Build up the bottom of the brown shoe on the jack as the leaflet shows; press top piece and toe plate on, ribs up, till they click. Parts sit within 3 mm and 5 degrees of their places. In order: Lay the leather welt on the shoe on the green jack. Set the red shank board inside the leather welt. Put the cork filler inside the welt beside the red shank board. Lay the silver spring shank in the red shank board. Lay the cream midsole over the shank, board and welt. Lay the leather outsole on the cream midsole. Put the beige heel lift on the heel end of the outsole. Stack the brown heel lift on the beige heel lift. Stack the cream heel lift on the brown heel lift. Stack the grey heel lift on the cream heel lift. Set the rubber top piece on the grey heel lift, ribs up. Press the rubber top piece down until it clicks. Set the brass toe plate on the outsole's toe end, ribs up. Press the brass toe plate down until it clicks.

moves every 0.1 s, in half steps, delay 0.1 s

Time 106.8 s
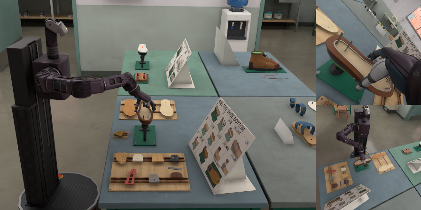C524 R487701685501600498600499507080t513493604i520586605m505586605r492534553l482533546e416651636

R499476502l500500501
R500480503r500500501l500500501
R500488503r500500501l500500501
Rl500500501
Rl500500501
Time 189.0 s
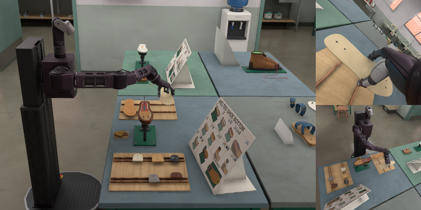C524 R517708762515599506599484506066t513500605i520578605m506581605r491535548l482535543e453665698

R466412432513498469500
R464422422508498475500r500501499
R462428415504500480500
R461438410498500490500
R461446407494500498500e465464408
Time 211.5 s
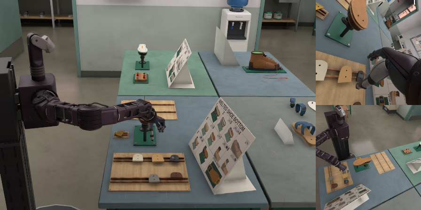C524 R504706622520598493539499592077t513495604i520584605m505584605r491534555l482533550e439654559

R497550500496460492500
R497550500496460492500
R498548499498462493500
R498548499500466494500
R497548500500472494500
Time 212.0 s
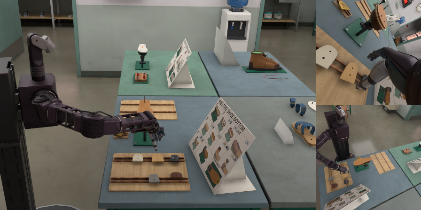C524 R504718622527596499507499600077t513495604i520584605m505584605r491534555l482533550e441663561

R497546500500478494500
R499538502500486497500
R499526502
R499514502
Re502496501
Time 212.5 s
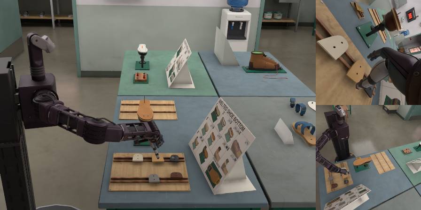C524 R504728622529596503493499600077t513495604i520584605m505584605r491534555l482533550e443668562

hold
hold
hold
hold
R498510499
R498520499
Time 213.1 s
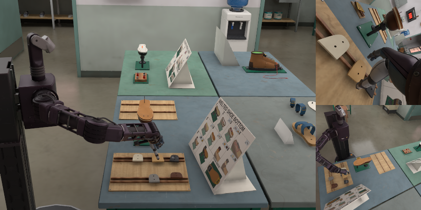C524 R504728622529596503493499600077t513495604i520584605m505584605r491534555l482533550e443667563

R500528500
R499526502500498497500
R499522502
R499514502
hold
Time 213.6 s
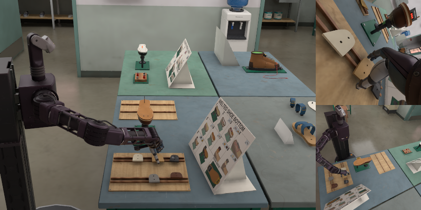C524 R504734621530595503492499600077t513495604i520584605m505584605r491534555l482533550e443670563

hold
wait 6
Rt500506500i500495500m500495500
hold
Rt500506500i500496500m500495500
Rt500506500i500496500m500495500
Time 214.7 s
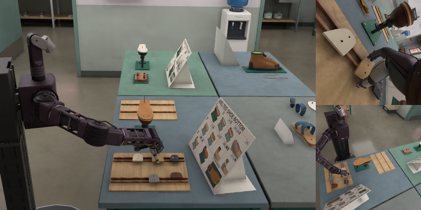C524 R504735621530595503492499600067t513500604i520579605m505580605r491534555l482533550e443671563

Rt500506500i500496500m500495500
Rt500506500i500496500m500495500
Rt500504500i500499500m500499500
Rt500509501i500498501m500497500r500500499l500500499
Rt500512500i500496500r500500497l500500498
Rt500511500m500496499
Ri500495500m500495499l501500498
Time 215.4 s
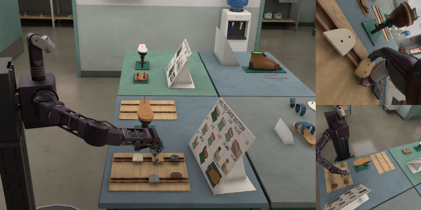C524 R504735621530595503492499600061t513504605i520577605m505577605r491534554l482533548e443671563

Rt500509500m500494500r500500498l501500498
Rr500500498
hold
Rr500500498l500500498
R497496503
R497486503
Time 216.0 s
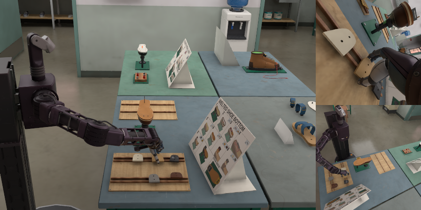C524 R504735621530595503492499600061t513504604i520577605m505577605r492534550l483533545e443671563

R497474500i499495501r500501498l500501499
R497454500
R497434503500502500500
R495412512
R495398522e498450499
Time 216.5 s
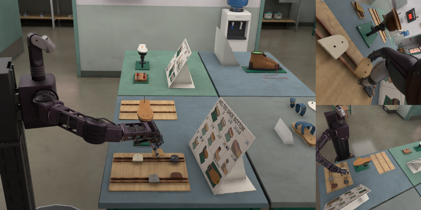C524 R504725622530595503493499600061t513504604i520577606m505577605r492535548l482534544e442667562

R490392536t501510500r500501499l500501499e503446505
R487394552500502500500e508446515
R485404571e512448526
R481414584500502500500e519452537
R480424595500502500500e522454545
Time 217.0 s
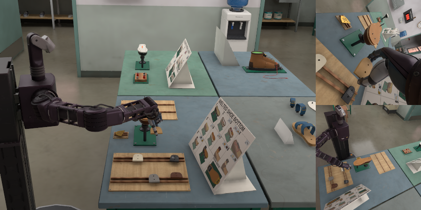C524 R502700633530595503494499600061t513504604i520577606m505577605r492536547l482535543e443655564

R477436601500502500500e526454556
R476448608500502500500
R477456611500502500500
R476464616
R474468617500502500500
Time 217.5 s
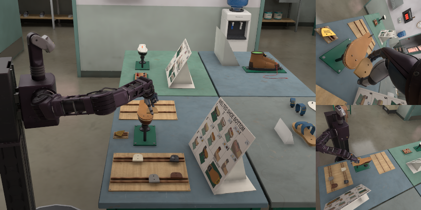C524 R496686661530596501496500600061t513504604i520577606m505577605r492536547l482535543e450642582

R473474619501504498500e516464589
R474476617e511466593
R474482617501502498500e507474597
R474486617e504484600
R475498613500502500500e500492599
